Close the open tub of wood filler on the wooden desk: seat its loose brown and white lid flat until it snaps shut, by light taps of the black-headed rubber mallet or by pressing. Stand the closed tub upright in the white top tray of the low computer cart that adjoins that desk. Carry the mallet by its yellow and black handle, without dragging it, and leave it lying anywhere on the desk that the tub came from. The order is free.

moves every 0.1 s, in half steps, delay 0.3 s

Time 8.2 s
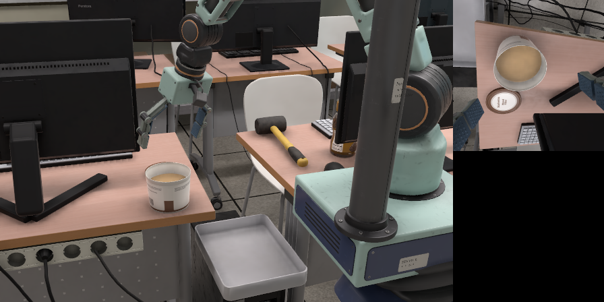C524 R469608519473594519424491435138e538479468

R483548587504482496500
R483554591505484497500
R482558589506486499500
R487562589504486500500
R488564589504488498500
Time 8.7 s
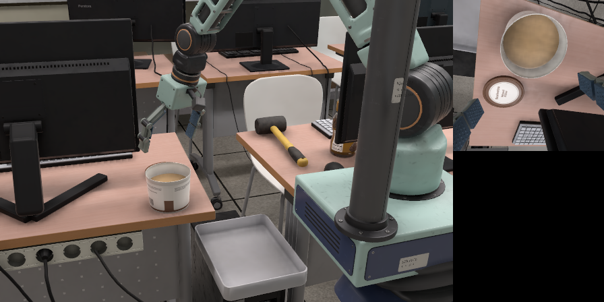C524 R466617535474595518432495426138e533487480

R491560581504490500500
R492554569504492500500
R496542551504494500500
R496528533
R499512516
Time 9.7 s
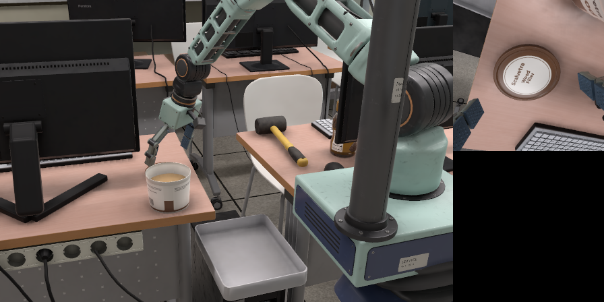C524 R463639564473595519443500418138e527513505

R491536504
R491534504
R493528504
R496522504
hold
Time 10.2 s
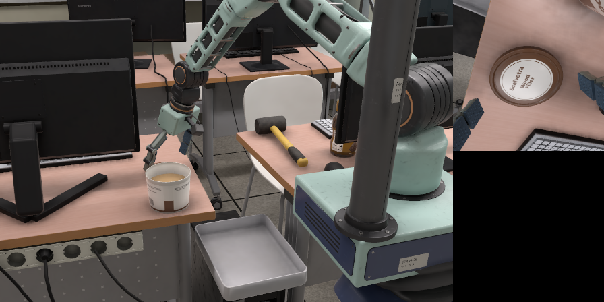C524 R461644565473595518443500418138e526517507

R500504500
hold
R500500500500498500460
R500500500500498500460
R500500500500500500460
R500500500500500500460
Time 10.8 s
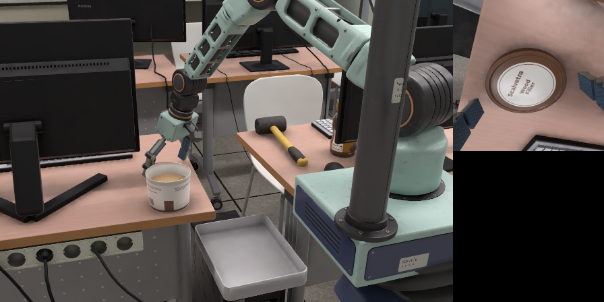C524 R460648566473594519443500418138e524521508

R500500500500500500460
R502500499500500500490
R500500500500500500490
R500500500500500500490
hold
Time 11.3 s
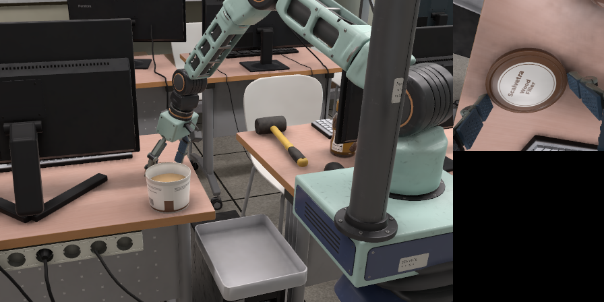C524 R460648566473594519443500418116e524521508

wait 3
R506480495
R514456488498500501500
R521430483496500502500
R526418476494498501500
R527418460492498502500
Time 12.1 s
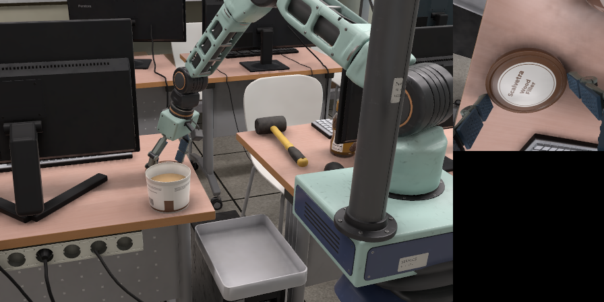C524 R461645565473594519443500418115e525519508

R528426444492498502500
R524442428492498502500
R521458416490498503500
R517472418490498503500
R515480428490498503500
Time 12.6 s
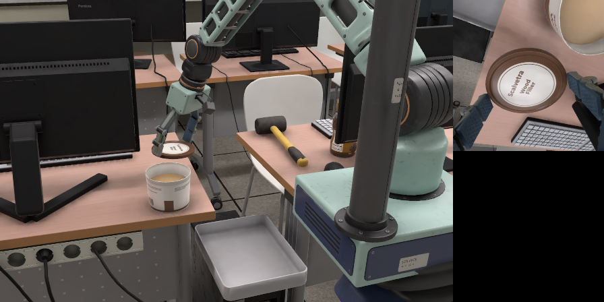C524 R468625554470595514444494417115e536501501

R510486444492498502500
R506490463
R503496483498500501500
R500500496498500501500
R500502500
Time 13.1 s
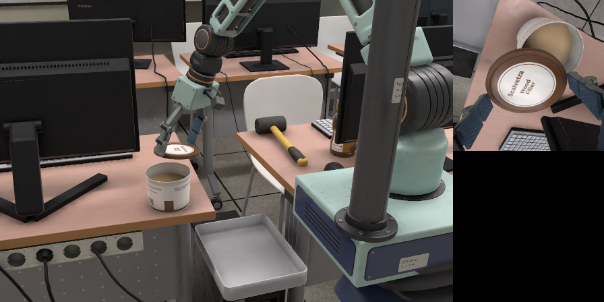C524 R472618535468594507446487417115e543490494

hold
R499502498
R494514487
R488526472
R485530465
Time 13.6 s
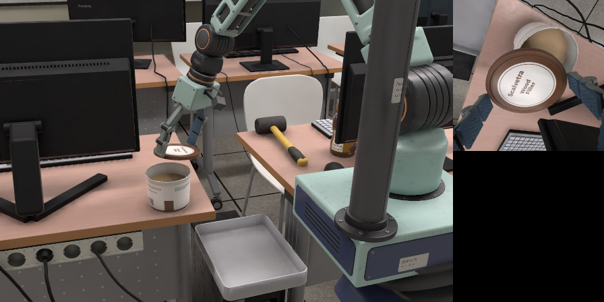C524 R472618534467594506446486417115e544489493

R486528467
R487518470
R489510474
R491502482502502499500
R493504486504506498500
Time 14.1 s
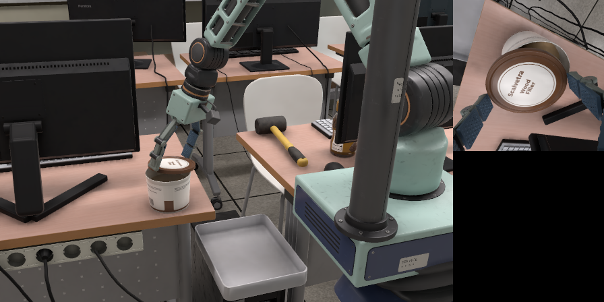C524 R469625527467594506446486417115e540491492

R496504488505510497500
R498506492507512496500
R496506493506512495500
R497508495506514495500
R497508495505514497500
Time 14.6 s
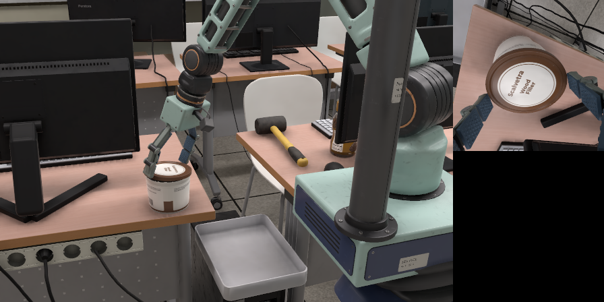C524 R467626523469595511441490420115e535490487

R497508495505512497500
R497510495504512496500
R497510495504510496500
R498508496502506499500
hold
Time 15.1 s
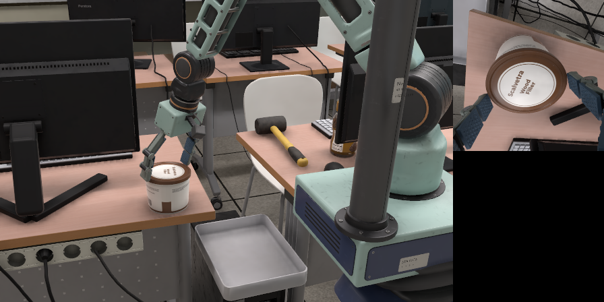C524 R466627522474595520433497426115e526489476

hold
R501506497500500500510
hold
hold
hold
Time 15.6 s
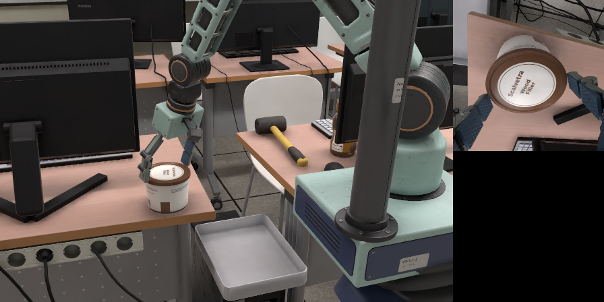C524 R466627522477594523429500429116e522490471

R499494503
R496482504
R496474506
R496476504
R497486504
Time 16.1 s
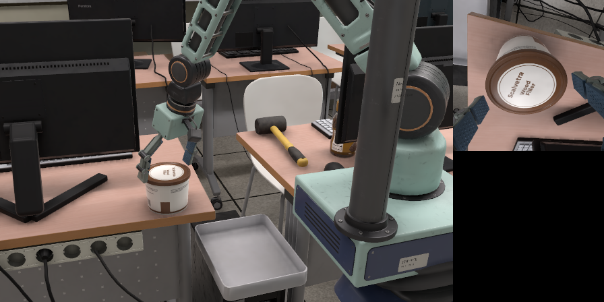C524 R466627521477594523429500429126e522490471

R498494501
hold
hold
R500500500500500500460
hold
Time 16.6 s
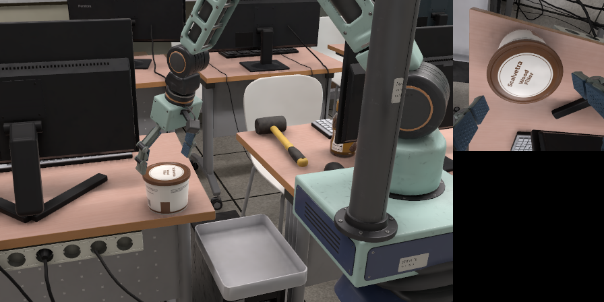C524 R465623522477594523429500429126e524488470

hold
hold
hold
hold
hold
hold
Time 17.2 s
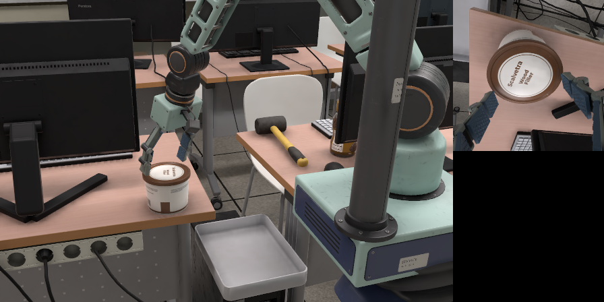C524 R465623522477594523429500429094e524488470

R500506500
R500516500
R500524500
R500528500
R500538500
R500544500
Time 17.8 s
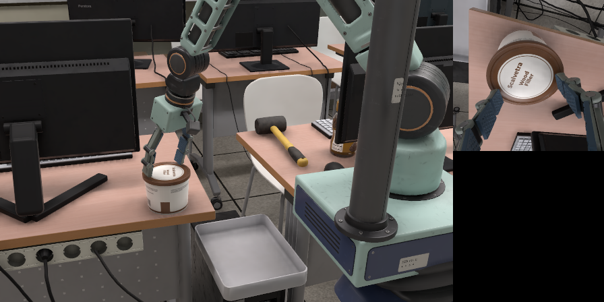C524 R465623522477594523429500429086e523489470

R500548500
hold
hold
hold
R502550499
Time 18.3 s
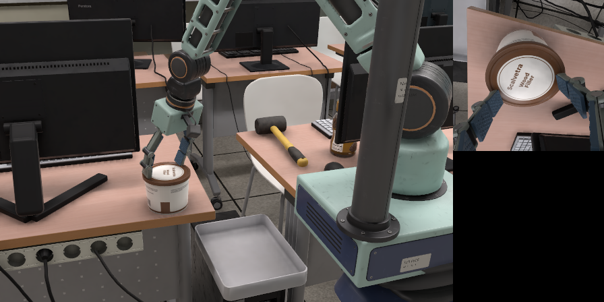C524 R465625523476594524429500429093e522490471

R502556499
hold
hold
hold
hold
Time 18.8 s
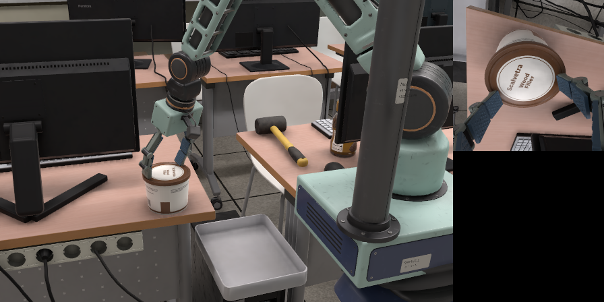C524 R465626523476594524429500429098e522490471

R504520496
R506496495
R504484496
R504482498499500498460
R501486502500500500490
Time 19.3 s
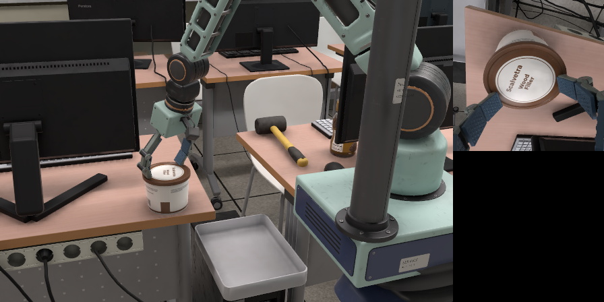C524 R465626523476594524429500429099e522490471

R500492500500500500460
R500500500500500500460
R500500500500500500460
R500500500500500500460
R500500500500500500460
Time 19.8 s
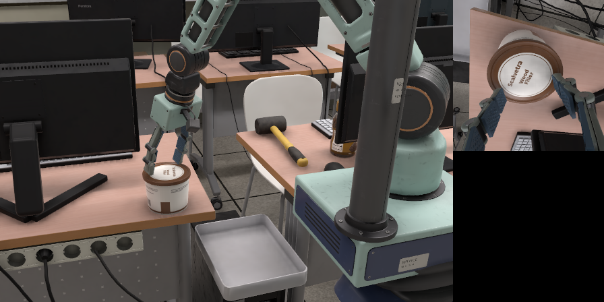C524 R465622522477595523429500429073e524488470

hold
hold
hold
R500512500
R498524501
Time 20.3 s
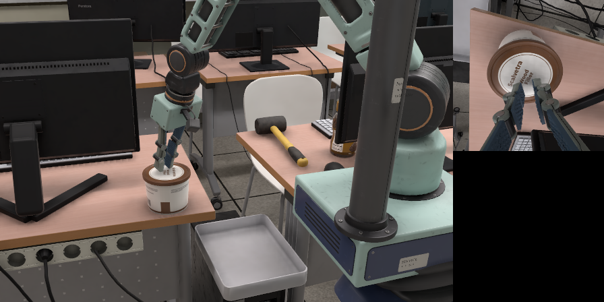C524 R466622522477595523429500429017e524488470

R498530501
R498540501
R497550504
R497560504
hold
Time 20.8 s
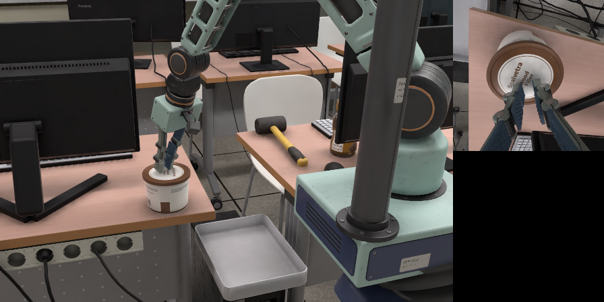C524 R465623522477594523429500429016e523489471

R494508505499500498497
hold
hold
hold
hold
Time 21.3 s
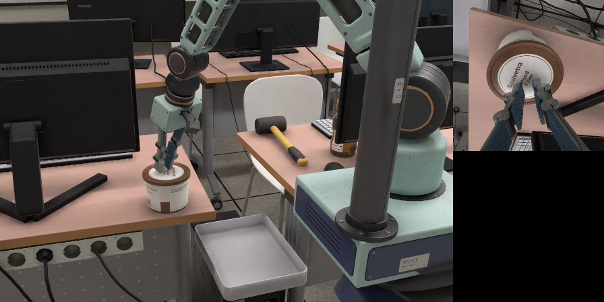C524 R465623523477594523429500429016e524489470

R502508499
R504506498
R504504498
R504502498
R502496499
R501492497500500500540
R500492500500500500540
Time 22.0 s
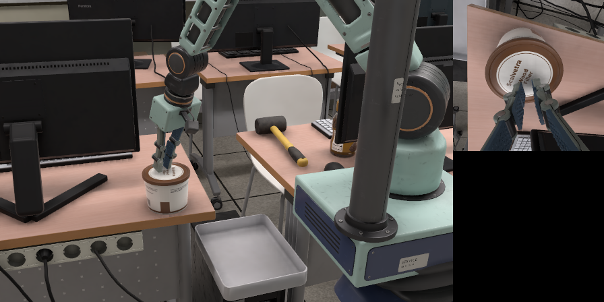C524 R465623523476594524429500429015e524489470

R500498500500500500540
R500500500500500500540
R500500500500500500540
R500500500500500500540
R500500500500500500540
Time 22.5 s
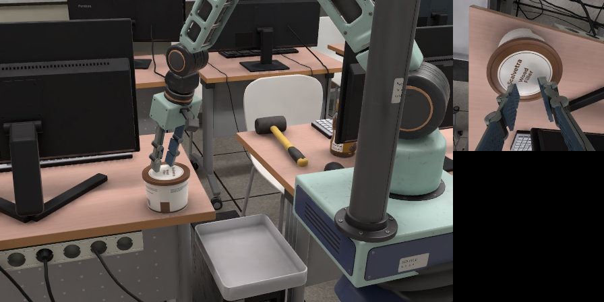C524 R465622523477594523429500429040e524488470

R500500500500500500540
R500500500500500500537
hold
hold
hold
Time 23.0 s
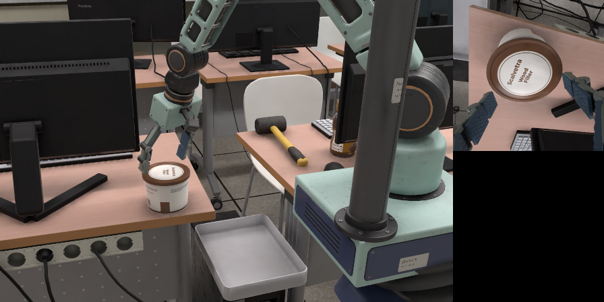C524 R465622523477594523429500429104e524488470

hold
hold
R503512496
R504524496
R504526496
R504520496
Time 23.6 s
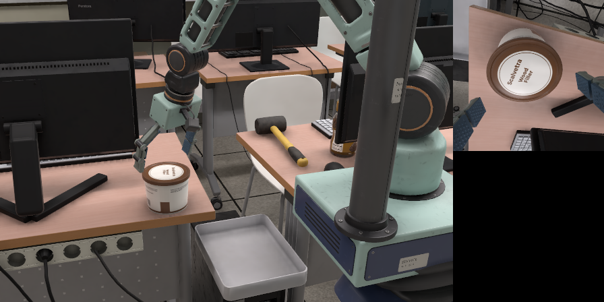C524 R465622523477594523429500429134e524488470

R503510496
hold
hold
R500500500500500500460
R500500500500500500460
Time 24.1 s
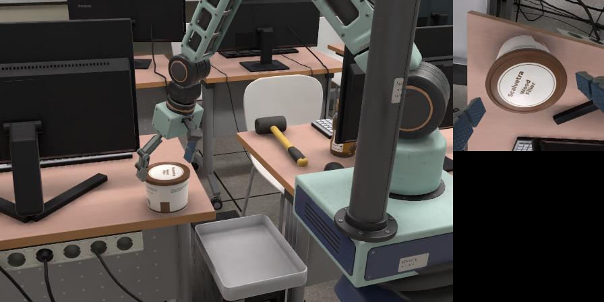C524 R466627522477594523429500429134e522490471

R500500500500500500460
R500500500500500500460
R500500500500500500490
R500500500500500500490
R500500500500500500490
R500498500
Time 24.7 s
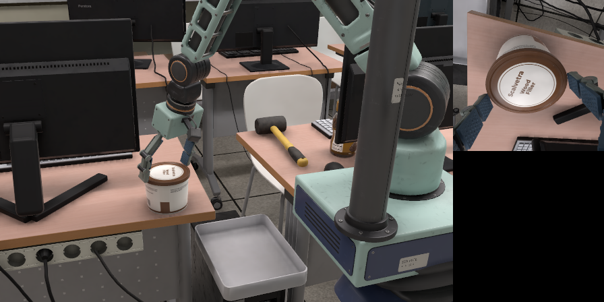C524 R466627522477594523429500429116e522490471

hold
hold
hold
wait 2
R500490500
R500482500
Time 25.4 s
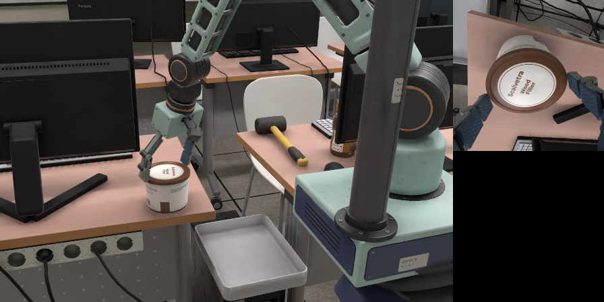C524 R466627522477594524429500429115e522490471

R500480500
R500486500
R498498501
R500508500
R500514500
R500512500
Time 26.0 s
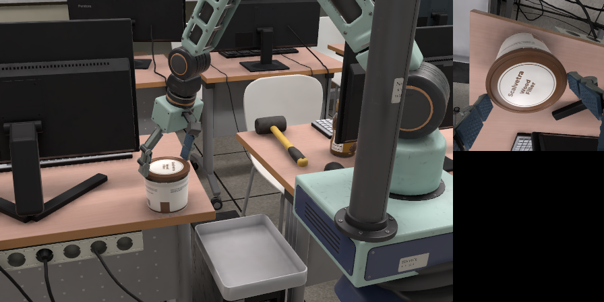C524 R466623522477594523429500429115e524488470

R500512500
R500512500
R500508500
R500504500
hold
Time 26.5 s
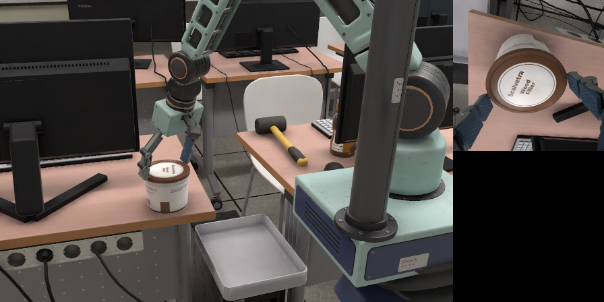C524 R466626522477594524429500429116e523489471

hold
R502504499
R503504496
hold
hold
R502504499497500499510
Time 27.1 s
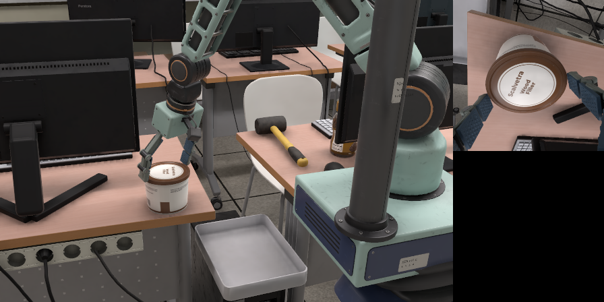C524 R466627522477594524429500429115e522490471

hold
hold
hold
R498496501
R497488504
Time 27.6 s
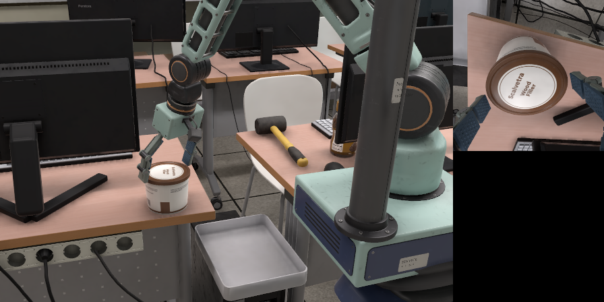C524 R466627521477595523429500429125e522490471

R496480504
R496478504
R496482504
hold
hold
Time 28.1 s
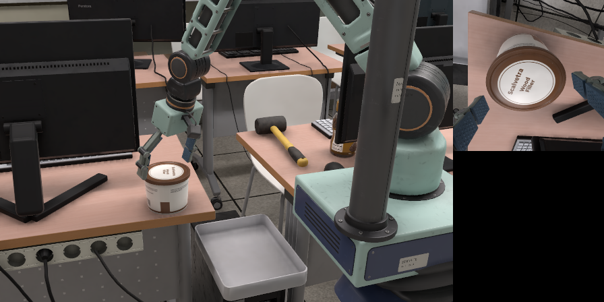C524 R466625522477595523429500429126e523489471

R500500500
R500500500500500500460
hold
hold
hold
hold
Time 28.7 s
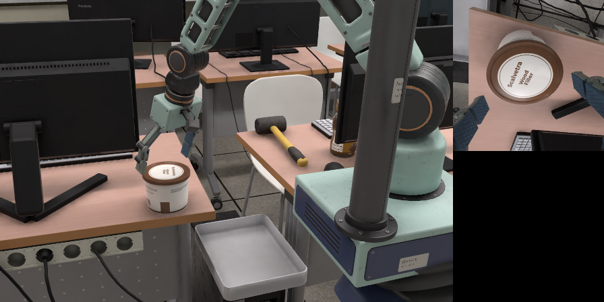C524 R465623523477595523429500429125e524488470

hold
hold
hold
R500506500
R500516500
R500524500
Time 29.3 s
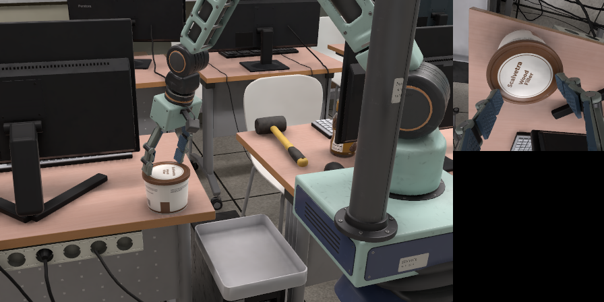C524 R465623523477595523429500429086e524488470

R500526500
R500530500
hold
hold
R501510497503502501500
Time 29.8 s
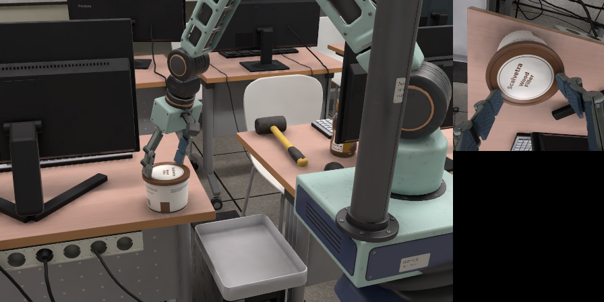C524 R465624523476594523429500429089e523489471

R501496497507502505540
R503496496514502515540
R506504495522504522540
R506528490526506525540
R506552490529506526530
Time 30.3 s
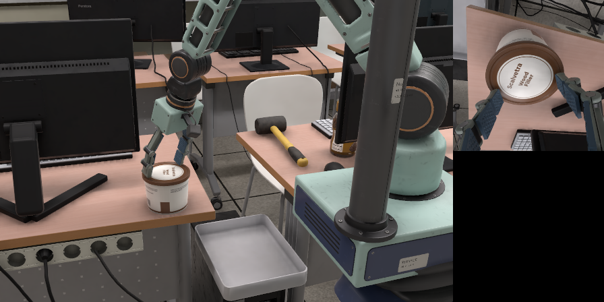C524 R465624522474593527429500430088e523488469

R513568489525508523500
R509564491522508522500
R508546494517506516500
R504530496512504510500
R504514498505502506500
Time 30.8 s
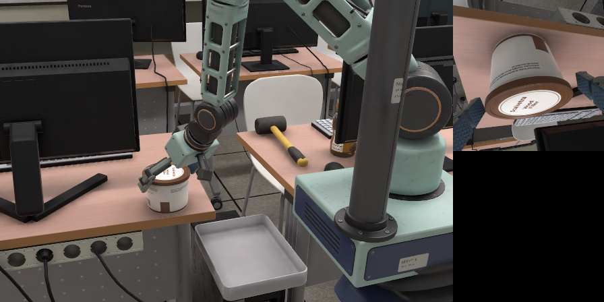C524 R467635520457575549425500434134e511496461

hold
hold
R497500499500500500460
R498500501500500500460
R500500500500500500460
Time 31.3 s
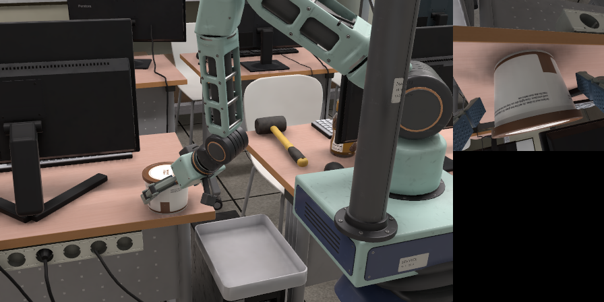C524 R468641519453568556423500436134e502507459

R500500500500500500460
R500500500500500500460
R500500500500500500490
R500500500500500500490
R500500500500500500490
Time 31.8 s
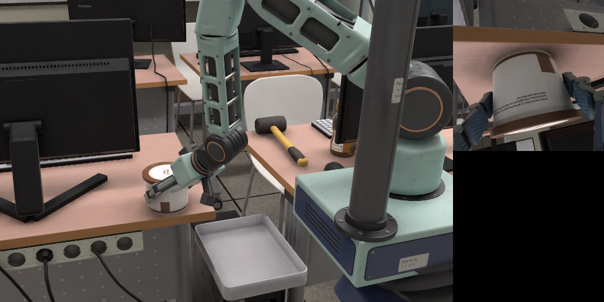C524 R468640519453568556423500436104e502507459

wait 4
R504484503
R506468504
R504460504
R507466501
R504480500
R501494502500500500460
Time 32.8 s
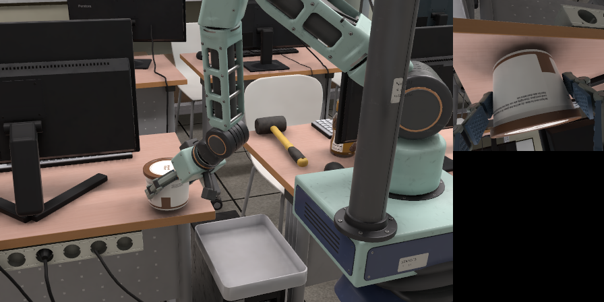C524 R469637520453569555424500435104e504504459

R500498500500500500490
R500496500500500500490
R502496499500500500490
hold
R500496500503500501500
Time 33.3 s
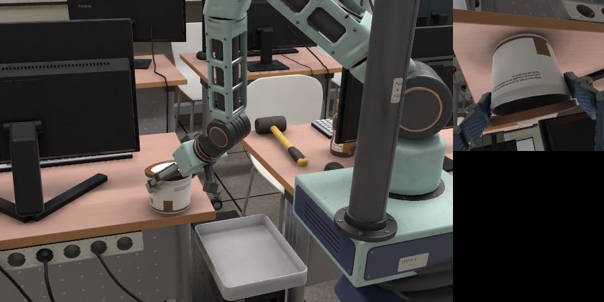C524 R470634520453569555424500436107e507500458

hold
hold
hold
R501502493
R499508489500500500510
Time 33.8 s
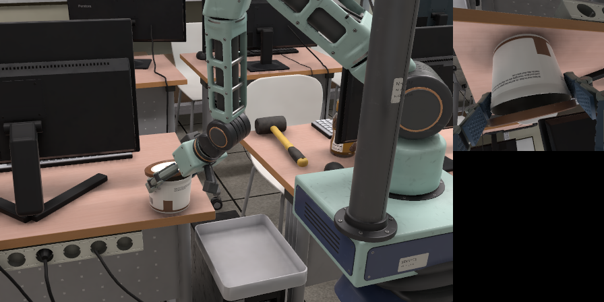C524 R470634520453568556424500436107e507500458

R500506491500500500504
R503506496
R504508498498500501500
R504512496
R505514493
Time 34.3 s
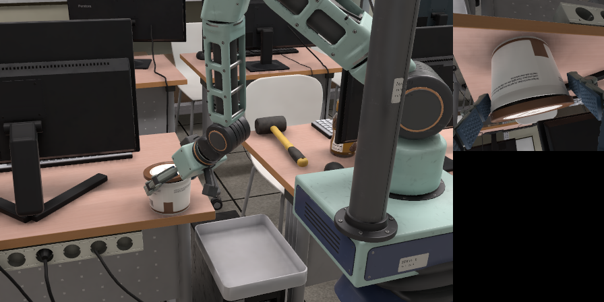C524 R469634518453568556424501436112e506501457

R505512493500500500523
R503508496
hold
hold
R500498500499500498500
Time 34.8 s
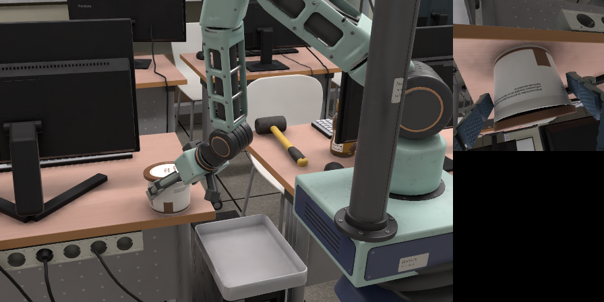C524 R470637517453568556424500436117e504503458

R497486504493498495500
R491472509487496488500
R487458515482496482500
R486450516476494479500
R487454515473494478500
